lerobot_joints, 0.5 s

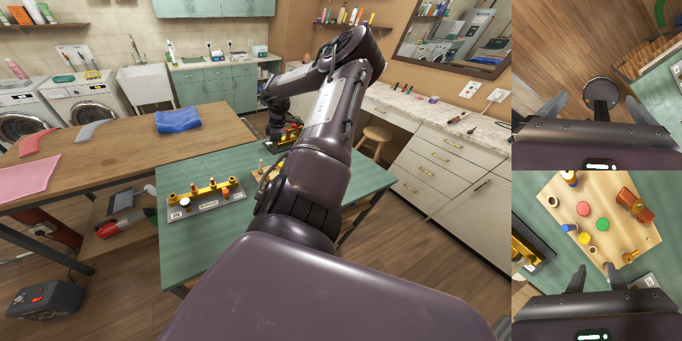R joints 18 121 -60 82 -55 35 60, 213 -710 143, 0 1 -100, -20 98 1, 40. L joints 144 20 -123 96 -75 49 158, 470 100 334, 0 0 -100, 0 -100 0, 110. Torso joints 739. Base. Head -70 44. Camera 82 -81 615, 24 -68 -69, -94 -34 0
{"right_j1.pos": 18.4, "right_j2.pos": 121.4, "right_j3.pos": -60.0, "right_j4.pos": 81.8, "right_j5.pos": -55.2, "right_j6.pos": 34.9, "right_j7.pos": 59.7, "right_grip.pos": 36, "left_j1.pos": 144.4, "left_j2.pos": 19.7, "left_j3.pos": -123.2, "left_j4.pos": 96.5, "left_j5.pos": -74.6, "left_j6.pos": 48.6, "left_j7.pos": 158.1, "left_grip.pos": 100, "t1.pos": 739.5, "forward.pos": 0.0, "left.pos": 0.0, "turn_left.pos": 0.0, "pan.pos": -70.4, "tilt.pos": 43.6}

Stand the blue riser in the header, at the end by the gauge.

{"right_j1.pos": 16.1, "right_j2.pos": 115.6, "right_j3.pos": -69.7, "right_j4.pos": 65.0, "right_j5.pos": -49.6, "right_j6.pos": 42.8, "right_j7.pos": 50.1, "right_grip.pos": 36, "left_j1.pos": 144.4, "left_j2.pos": 19.8, "left_j3.pos": -123.3, "left_j4.pos": 96.4, "left_j5.pos": -74.6, "left_j6.pos": 48.6, "left_j7.pos": 158.0, "left_grip.pos": 100, "t1.pos": 739.5, "forward.pos": -0.1, "left.pos": -0.1, "turn_left.pos": 0.0, "pan.pos": -70.3, "tilt.pos": 43.6}
